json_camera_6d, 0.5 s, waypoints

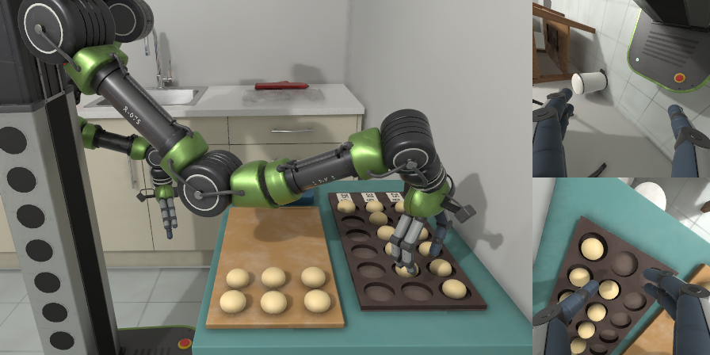R 274 138 760, 2 93 37, -83 23 -51, 61, tips 0 -40 145, 12 38 146, -12 38 146. L -296 160 1319, 21 93 -29, -22 33 92, 126, tips 0 75 145, 12 -74 147, -12 -74 147. Base. Camera 1351, -2 -93 -38
{"right": {"position": [0.274, 0.138, 0.760], "rotation": [0.560, 0.298, -0.773, -0.828, 0.226, -0.512], "gripper": 0.061, "thumb": [0.000, -0.040, 0.145], "index": [0.012, 0.038, 0.146], "middle": [-0.012, 0.038, 0.146]}, "left": {"position": [-0.296, 0.160, 1.319], "rotation": [-0.951, 0.131, -0.280, -0.224, 0.333, 0.916], "gripper": 0.126, "thumb": [0.000, 0.075, 0.145], "index": [0.012, -0.074, 0.147], "middle": [-0.012, -0.074, 0.147]}, "base": [0.000, 0.000, 0.000]}

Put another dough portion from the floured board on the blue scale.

{"right": {"position": [0.087, 0.144, 0.788], "rotation": [0.737, 0.243, -0.631, -0.676, 0.292, -0.676], "gripper": 0.061, "thumb": [0.000, -0.040, 0.145], "index": [0.012, 0.038, 0.146], "middle": [-0.012, 0.039, 0.147]}, "left": {"position": [-0.296, 0.160, 1.319], "rotation": [-0.951, 0.131, -0.280, -0.224, 0.333, 0.916], "gripper": 0.126, "thumb": [0.000, 0.075, 0.145], "index": [0.012, -0.074, 0.147], "middle": [-0.012, -0.074, 0.147]}, "base": [0.000, 0.000, 0.000]}
